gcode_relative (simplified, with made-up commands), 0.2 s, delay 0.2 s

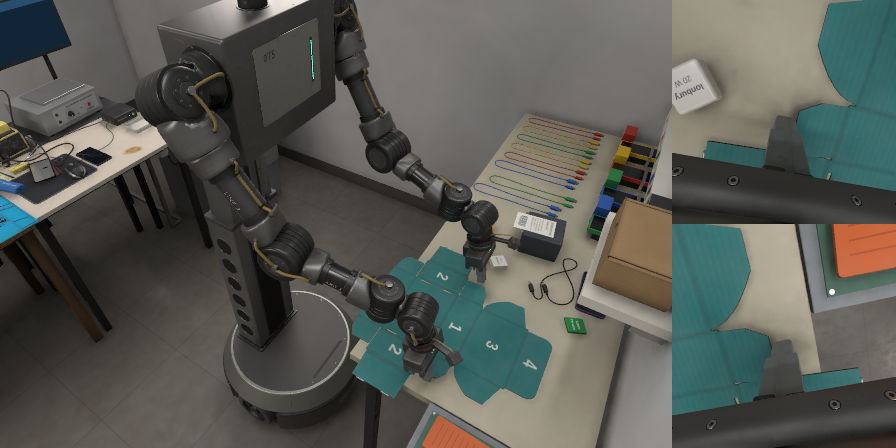R 603 -171 30, 22 0 -97, -1 -100 0, 0. L 607 187 31, 23 -1 -97, 0 -100 1, 0. Base. Camera 729 -713 997, -42 61 -68, 84 55 -2

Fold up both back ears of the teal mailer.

T1 G91 G1 X0.0 Y7.9 Z8.2 A0.0 B0.0 C0.0 S0.5
T2 G91 G1 X-0.1 Y-7.0 Z6.9 A0.0 B0.0 C0.0 S0.3
